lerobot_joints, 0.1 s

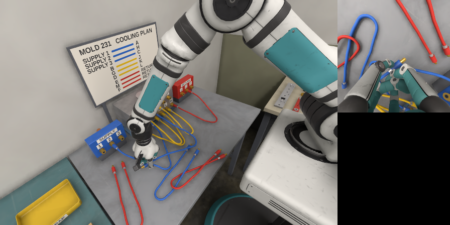R joints -30 43 106 2 29 50, 513 268 75, 3 3 -100, 93 -37 2, 14, tips 0 -11 148, -15 4 119, 10 15 150, -8 15 150, 21 7 91. Torso joints 774. Base. Camera 140 459 678, 57 -53 -63, -73 -68 -9
{"j1.pos": -30.1, "j2.pos": 43.1, "j3.pos": 105.5, "j4.pos": 1.7, "j5.pos": 28.8, "j6.pos": 50.2, "grip.pos": 9, "thumb_x.pos": 0.0, "thumb_y.pos": -11.2, "thumb_z.pos": 147.8, "index_x.pos": -14.5, "index_y.pos": 4.0, "index_z.pos": 119.0, "middle_x.pos": 9.6, "middle_y.pos": 14.6, "middle_z.pos": 149.9, "ring_x.pos": -8.5, "ring_y.pos": 14.8, "ring_z.pos": 149.7, "little_x.pos": 20.6, "little_y.pos": 7.3, "little_z.pos": 91.0, "t1.pos": 773.8, "forward.pos": 0.0, "left.pos": 0.0, "turn_left.pos": 0.0}

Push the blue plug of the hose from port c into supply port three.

{"j1.pos": -28.8, "j2.pos": 43.1, "j3.pos": 102.9, "j4.pos": 1.8, "j5.pos": 30.3, "j6.pos": 63.6, "grip.pos": 0, "thumb_x.pos": 0.0, "thumb_y.pos": 10.8, "thumb_z.pos": 133.5, "index_x.pos": -16.2, "index_y.pos": 5.4, "index_z.pos": 116.3, "middle_x.pos": -0.9, "middle_y.pos": -2.9, "middle_z.pos": 139.0, "ring_x.pos": 1.2, "ring_y.pos": -3.1, "ring_z.pos": 138.8, "little_x.pos": 20.2, "little_y.pos": 6.1, "little_z.pos": 93.7, "t1.pos": 773.8, "forward.pos": -0.1, "left.pos": 0.0, "turn_left.pos": 0.0}
